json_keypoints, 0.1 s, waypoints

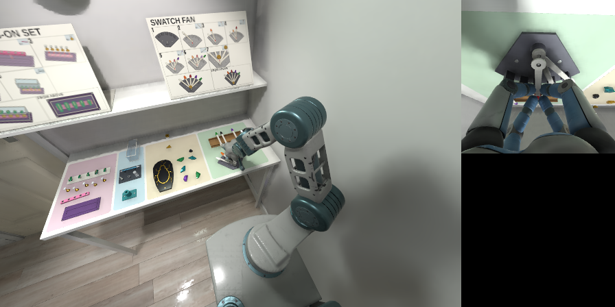R 560 -30 50, 61 5 -79, 50 75 43, 14, tips 0 -18 157, 17 0 157, 0 14 155, -13 0 155. Base. Camera 13 140 727, 61 -19 -77, -30 -95 0
{"arm": {"points": [486.6, -35.8, 144.5, 551.3, -42.8, 42.3, 568.2, -17.7, 56.8], "thumb": [0.0, -18.3, 156.6], "index": [17.3, 0.0, 156.6], "middle": [0.0, 14.3, 154.9], "ring": [-13.3, 0.0, 154.8]}, "base": [0.0, 0.0, 0.000]}

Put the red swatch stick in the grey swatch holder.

{"arm": {"points": [487.2, -35.3, 141.6, 552.5, -41.4, 39.9, 568.3, -18.1, 53.4], "thumb": [0.0, -14.9, 155.3], "index": [13.6, -1.0, 155.1], "middle": [0.0, 14.5, 155.0], "ring": [-12.3, 0.0, 154.8]}}
